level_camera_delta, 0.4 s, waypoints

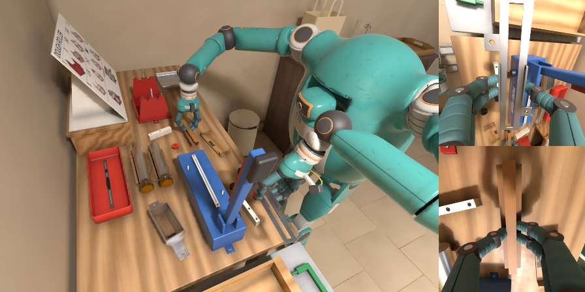R -90 611 779, -3 100 -2, 88 4 48, 12, tips 0 -15 145, 12 14 146, -12 13 147. L 164 497 366, -40 91 -9, -84 -40 -38, 39, tips 0 28 145, 12 -27 146, -12 -27 147. Base. Camera 654, 5 67 74, 100 -7 0

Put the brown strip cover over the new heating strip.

R510425467486502527488t500511495i500492497m500489496 L501499500500500500485t500483495i500513496m500514496 B500500500
